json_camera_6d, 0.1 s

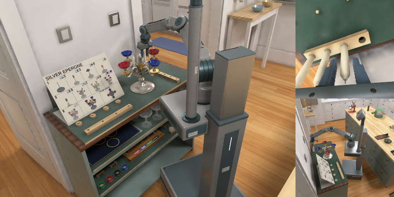R -25 -341 1828, -3 72 70, -87 32 -38, 32. Base. Camera 839, -7 -83 -55
{"arm": {"position": [-0.025, -0.341, 1.828], "rotation": [0.495, 0.619, -0.610, -0.868, 0.325, -0.375], "gripper": 0.032}, "base": [0.000, 0.000, 0.000]}

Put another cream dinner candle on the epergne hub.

{"arm": {"position": [-0.024, -0.340, 1.828], "rotation": [0.495, 0.619, -0.610, -0.868, 0.325, -0.375], "gripper": 0.000}, "base": [0.000, 0.000, 0.000]}
